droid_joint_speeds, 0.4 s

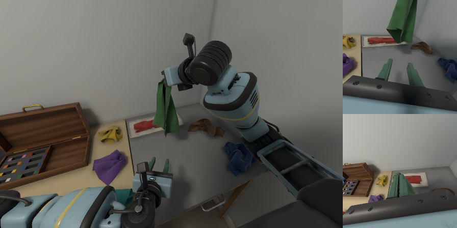R joints 81 25 -32 117 32 -95 34, 587 -146 1214, 85 22 -48, 25 -97 -1, 2. L joints 84 16 -101 124 -10 -86 88, 428 -66 969, 85 -40 -35, -43 -90 -2, 40. Torso joints 465. Base. Head -17 37. Camera 159 -26 1396, 76 -24 -60, -30 -96 0

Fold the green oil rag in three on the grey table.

[0.00, 0.00, 0.00, 0.00, 0.00, 0.00, 0.00, 0.97, 0.00, 0.00, 0.00, 0.00, 0.00, 0.00, 0.00, 0.63, 0.000, 0.000, 0.000, 0.000, 0.00, 0.00]
